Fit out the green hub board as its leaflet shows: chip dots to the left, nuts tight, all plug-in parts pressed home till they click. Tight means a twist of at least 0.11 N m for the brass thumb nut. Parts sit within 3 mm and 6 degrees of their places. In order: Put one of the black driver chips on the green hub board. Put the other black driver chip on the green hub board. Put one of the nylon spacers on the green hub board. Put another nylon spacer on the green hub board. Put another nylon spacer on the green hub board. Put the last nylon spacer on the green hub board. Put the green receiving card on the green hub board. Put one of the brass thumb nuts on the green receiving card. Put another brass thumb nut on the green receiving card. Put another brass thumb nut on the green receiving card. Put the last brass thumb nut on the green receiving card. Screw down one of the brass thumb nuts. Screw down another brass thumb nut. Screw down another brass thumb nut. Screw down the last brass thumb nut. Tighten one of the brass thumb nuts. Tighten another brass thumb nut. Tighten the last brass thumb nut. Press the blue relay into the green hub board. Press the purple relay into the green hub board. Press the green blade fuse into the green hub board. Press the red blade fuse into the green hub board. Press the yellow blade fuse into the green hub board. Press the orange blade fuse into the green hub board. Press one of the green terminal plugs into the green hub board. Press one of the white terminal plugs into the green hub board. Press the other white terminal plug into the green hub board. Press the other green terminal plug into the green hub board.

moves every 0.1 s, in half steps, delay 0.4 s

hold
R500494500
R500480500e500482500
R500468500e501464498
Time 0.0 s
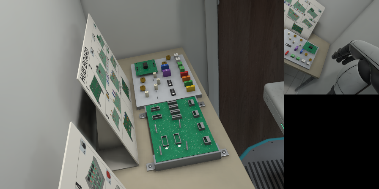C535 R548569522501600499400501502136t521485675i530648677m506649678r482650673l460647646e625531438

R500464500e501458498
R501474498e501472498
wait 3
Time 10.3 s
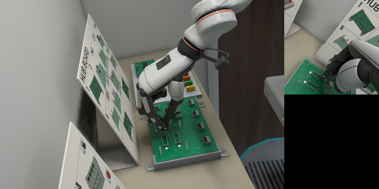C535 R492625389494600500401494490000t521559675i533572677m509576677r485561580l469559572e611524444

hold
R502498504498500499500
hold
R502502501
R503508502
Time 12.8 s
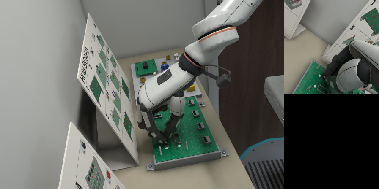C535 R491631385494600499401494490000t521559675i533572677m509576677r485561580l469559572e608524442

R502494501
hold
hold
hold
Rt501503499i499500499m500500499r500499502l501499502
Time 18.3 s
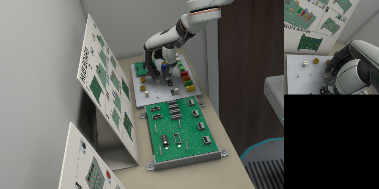C535 R492633463489599507418487555019t521546677i534586678m509587678r486557593l469555584e620523448

hold
Rt500505500i500497500m500497500
Rt500507500i500495500m500495500
Ri500495500m500495500
Rt500506500i500495500m500494500
Rt500505500i500495500m500494500
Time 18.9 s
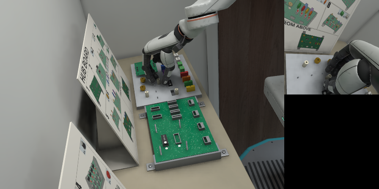C535 R491635463489599507418487555019t521546677i534586678m509587678r486557593l469555584e617523448

Rt500505500i500495500m500494500
Rt500501500i500494500m500494500
Rt500504498i499498499m500498498l501500500
Rt501508497i499498499m500497498r500500497l501501497
Rt501510497m500499498r500500496l501501496
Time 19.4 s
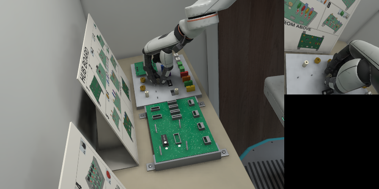C535 R491635463489599507418487555003t521555677i534579678m509578679r486557593l469555584e617523448

Ri499497499m500497499r500500496
Rt500507498m500496498r500500496l501501496
Rr500501496
R502494501r500501496l501501497
R502490501r500501496l500501497
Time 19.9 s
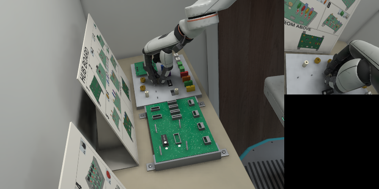C535 R491635463489599507418487555000t522557677i534578678m509578678r486557590l470556581e617523448

R502484501
R500478500r500501497l500501497
R500474500
R502474501r499502498
R502484501
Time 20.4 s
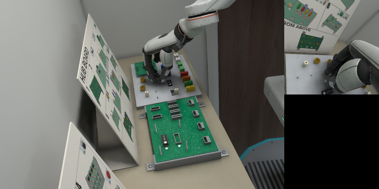C535 R491634463489599507418487555000t522556677i534578678m509578678r486558584l470558576e619523448

R502494501
hold
hold
R502492497502494501500
R503488493502488501500
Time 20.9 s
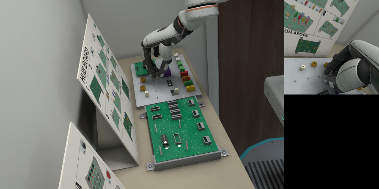C535 R491629463489599507418487555000t522556677i534578678m509578678r485560582l469559574e621523449

R506488487500480500500
R508494483498474499500
R508496481498468499500
R508500481498466499500
R506500479498468499500
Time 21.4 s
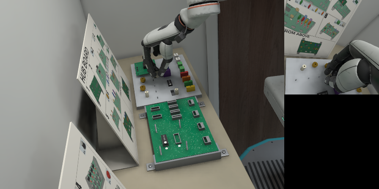C535 R492627461488599507413486548000t522556677i534578678m509578678r485560582l469559574e624523449

R507502482498470499500
R507504482498472499500
R507504485497474500500
R505504484497476500500
R505506484498476499500
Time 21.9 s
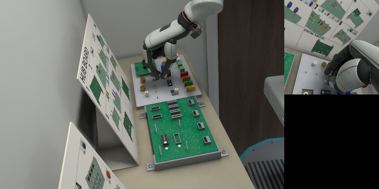C535 R493627455488599503403488521000t522556677i534578678m509577678r485560582l469559574e628524448

R505508484498476499500
R505506484497476500500
R505508484497474500500
R505512484498474499500
R504516485498476499500
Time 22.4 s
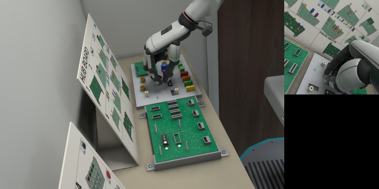C535 R495629451489599500401489497000t522556677i534578678m509577678r485560582l469559574e627524448

R504518488497480500500
R503518493497488500500
R502518497
R501512498498498499500
hold
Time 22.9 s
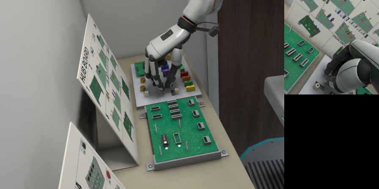C535 R496633447489599497404489475000t522556677i534578678m509577678r485560582l469559574e623523448

hold
Rt499505499m500497499
Rt500502499i500499499m500499499
Rt500499500i500501500m500501500
Ri500502500
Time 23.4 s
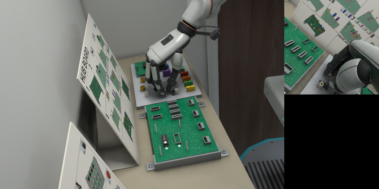C535 R496635446490599496404489473000t522556677i534577678m509577678r485560582l469559574e621523448

Rt500499500i500502500m500502500
Rt500498500i500502500m500502500
Rt500495500i500505500m500505500r500500501l500500501
Rt500492500i500509500m500509500r500500504l500498505
Rm500509500r500499505l500499505
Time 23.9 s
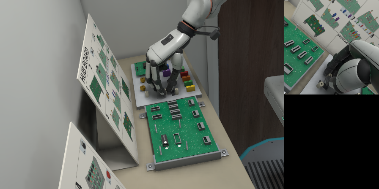C535 R496635446490599496404489473003t521555677i534579678m509579678r485560582l469559574e621523448

Ri499506500m500507500r500499506l500500505
Rr500500505l501499506
Ri500499500m500499500r500500503l501498504
Ri500497500m500497500r500500503l501498504
hold
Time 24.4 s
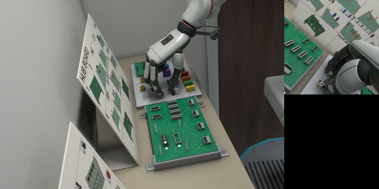C535 R496635446490599496404489473021t521547677i534589678m509589678r486559587l469558579e621523448

Ri500498500m500498500r500499502
Rr500499502
hold
R500500500501500498500
R498500499502500494500
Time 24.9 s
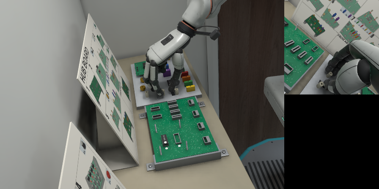C535 R496635446490599496404489473019t521546677i533587678m509587678r486558592l469555584e621523448

R497500500502500491500
R497500500502500491500
R498500499502500494500
hold
R498498499
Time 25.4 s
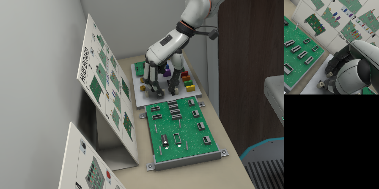C535 R496636446494600497404493473019t521546677i533586678m509587678r486558593l469555585e619523448

R497496500
R497494500
R500490500
R500488500
R500488500
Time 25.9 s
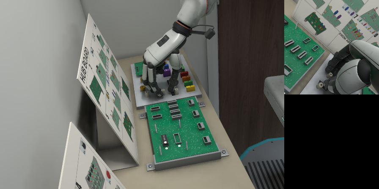C535 R495636446497600498404496473019t521546677i533586678m509587678r486558593l469555585e618523449

hold
hold
hold
hold
R504484508500502500500t500502500i500498500m500499500
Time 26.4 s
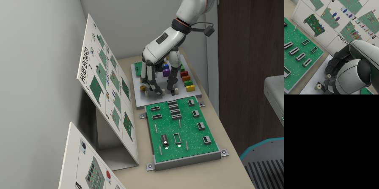C535 R495633446496600498404496473019t521546677i533586678m509587678r486558593l469555585e619523448

R509470517500506500500t500502499
R518472538499512502500t500507498i500496499m500497499r500500499l501500498
R528486558500516503500t500501500i500499500m500499500r500500501l501500500
R528498561500518503500t500504499i500497499m500498499r500500499l501500499
R524506553502516501500t501507498i499496498m500496498r500500496l500501497
R517514537503512500500t500499500i501500500m500499500r500500501l500500501
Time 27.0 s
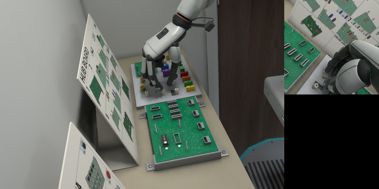C535 R497629450496600498403495477014t522549676i533584678m509586678r486558593l470555584e623523448

R511516524501508498500t500499500i500500501r500500501l500500501
R506510512t500501500i500499500m500499500r500500499l501500499
Rt501507499i499496499m500497499r500500496l501501496
Rt500497501i500502500m500500501r500500501l500500501
Rm500502501
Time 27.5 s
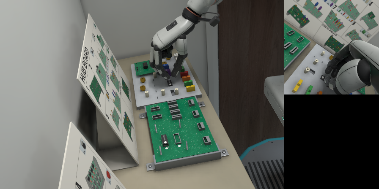C535 R502631461494600498401494490009t522552675i534582678m509583677r486557593l470555584e628524446

Rr500500503l500500503
Rr500500501l501500501
hold
R500500500
hold
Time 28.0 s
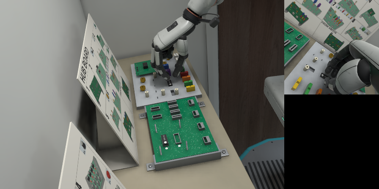C535 R502631462494600499401494490012t522550676i533583678m509583678r486557593l469556584e628524446

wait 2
R493510499
R484520497
R487522497
R494516498500500503500
R500508500
hold
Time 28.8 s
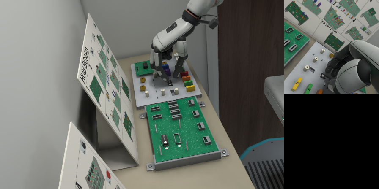C535 R501634462495600499401495490013t522549676i534583678m509584678r486557593l470556585e625523447

hold
Rt500504500i500496500m500495500
hold
Ri500496500m500495500
Rt500503500i500495500m500495500
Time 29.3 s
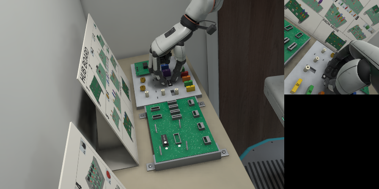C535 R500636461494600499401493490013t522550676i534583678m509584678r486557593l470556585e624523447

Rt500503500m500495500
Rt500504500i500495500m500495500
Rt500502499i500499499m500498499
Rt500508498i499497499m500496498r500500498l500500498
Rt501512496i499495498m499493497r500500496l501500496
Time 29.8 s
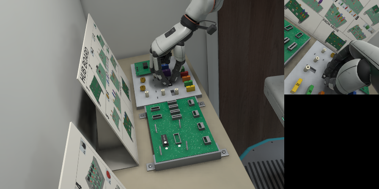C535 R500636461493600499401493490002t522553677i534577678m509577678r486557593l470556585e624523447

Rt501513497r500500496
Rt501509497r500500496l501501496
Rr500500496l501501496
R502500501r500501496
R500496500r500501496l500501497
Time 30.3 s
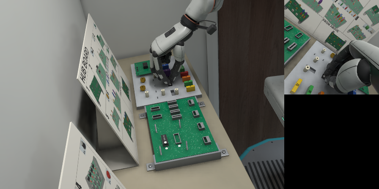C535 R500636461493600499401493490000t521559675i533573677m509575678r486557590l470556581e624523447

R500490500r500501496l500501497
R502480501
R502474501r499501496l500501497
R500474500
R499478502
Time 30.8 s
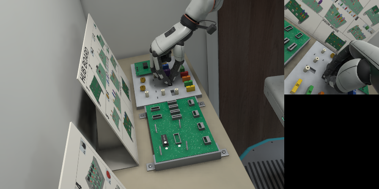C535 R500635461493600499401493490000t521559675i533573677m508575679r486558584l470557576e624523447

Rr500502498l500501499
hold
hold
hold
R501488480
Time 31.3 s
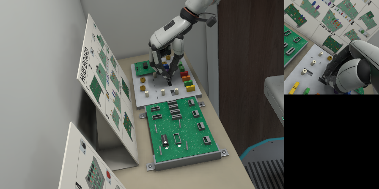C535 R500629462493600499401493490000t521559675i533573677m508575679r486559580l469559573e627524446

R501476457
R503470433
R503470416498498499500
R502472402
R502476399
R503480394
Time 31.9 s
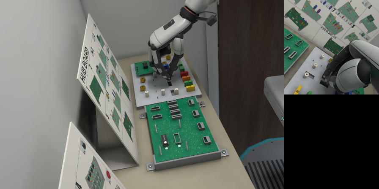C535 R500626456493600499401493490000t521559675i533573677m508575679r486560579l469559573e631524447

R502482392
R503486394498498499500
R503492394
R501496393497498500500
R503502394
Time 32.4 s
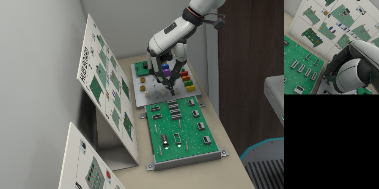C535 R500620429494600500401494489000t521559675i533573677m508575679r486560579l469559573e633524451

R503510403
R502520412
R501530434
R502536453
R502532476
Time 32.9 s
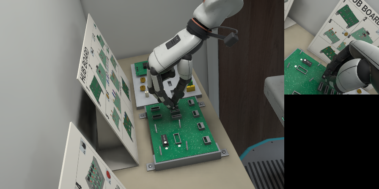C535 R500619400494600500401494488000t521559675i533573677m508575679r486560579l469559573e623523451

R502526491
R503516500
hold
hold
hold
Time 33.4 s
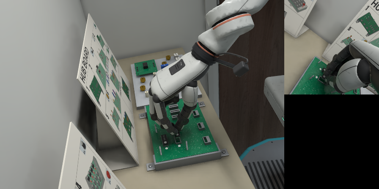C535 R499627386494600500401494488000t521559675i533573677m508575679r486560579l469559573e616523446

hold
hold
R500496503
R499496504
hold
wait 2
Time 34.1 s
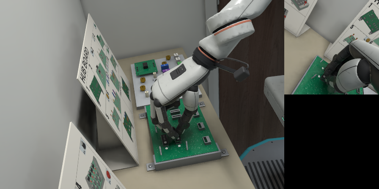C535 R500629386494600499401494488000t521559675i533573677m508575679r486560579l469559573e616523446

R502500501
R503502502
R503504502
R502504501
R499504502
R500506503
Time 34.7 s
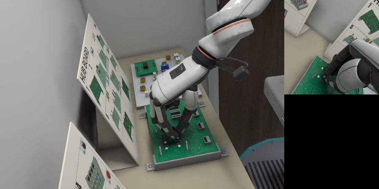C535 R500629386494600499401494488000t521559675i533573677m508575679r486560579l469559573e616523446

hold
hold
R502500501
hold
hold
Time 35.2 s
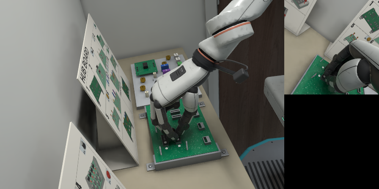C535 R500630386494600499401494488000t521559675i533573677m508575679r486560579l469559573e615523446

R502504501
R502508501
R502510501
R502514501
R502518501
R502520501
hold
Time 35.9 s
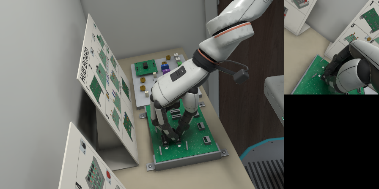C535 R500630386493600499401493488000t521559675i533573677m508575678r486560579l469559573e615523446

hold
R503512502
R503506502
R503498502
R502494501
R502494501
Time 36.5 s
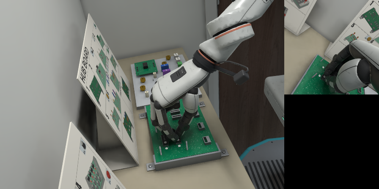C535 R500630386493600499401493488000t521558675i533572677m508575678r486560579l469559573e615523446

R502494501
hold
Ri499496499r499501500
hold
Rt501503499i499499499m500499498r500499502l501499502
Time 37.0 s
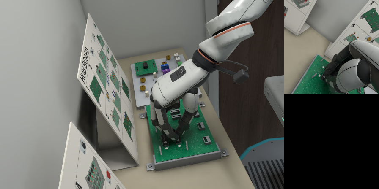C535 R500630386494600499401494488000t521560675i533573677m508575679r486560579l469559573e615523446

Rt500495501i500506501m501506500r500497509l501498503
Rt500490501i501508500m501510500r500498508l501497510
Rt500490502i501509501m501509501r500498511
Rt500493501i500506500m500506501l501499506
Rl501499503
